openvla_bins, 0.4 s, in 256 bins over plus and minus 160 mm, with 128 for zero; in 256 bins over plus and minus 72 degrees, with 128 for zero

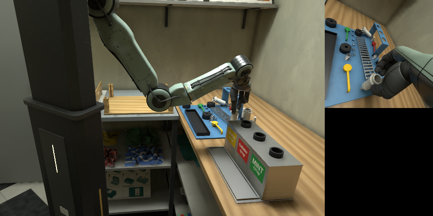R 347 2 1071, 0 92 40, 48 -35 80, 36, tips 19 28 149, 30 84 150, 8 84 150, -13 48 80. Base. Camera 533, 3 -93 -37

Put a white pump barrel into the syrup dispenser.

128 128 128 128 128 128 53 128 133 128 128 122 128 128 124 128 128 128 128 128 128 128
